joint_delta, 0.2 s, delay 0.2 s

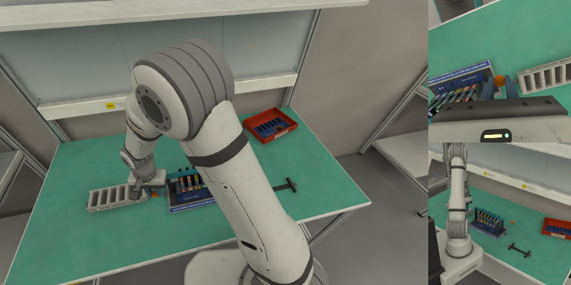R joints -48 30 118 0 32 -130, 370 341 127, 0 0 -100, 4 100 0, 23. Torso joints 564. Base. Camera 4 146 775, 68 -4 -73, -5 -100 0

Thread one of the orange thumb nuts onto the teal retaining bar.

R579466445502589171477 B500500500
